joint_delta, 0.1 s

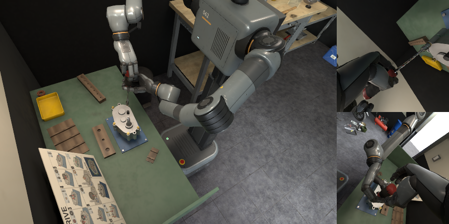R joints 59 84 -60 135 101 -48 -27, 448 -111 1171, 9 -1 -100, 8 100 0, 52, tips 17 13 123, 27 81 125, 6 81 125, -13 40 67. L joints 75 35 -119 104 -60 -53 46, 471 -116 1084, 95 -31 -2, 31 94 16, 0, tips 17 -36 123, 24 -55 125, 6 -47 122, -13 -52 120. Torso joints 844. Base. Camera 682 495 1807, -36 -45 -82, -86 50 10

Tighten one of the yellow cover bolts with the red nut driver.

R490491484495478512498501t500500500i500500499m500500499r500500500 L500500500499500499499500t506466484i498529485m500505497r500503499 B500500500
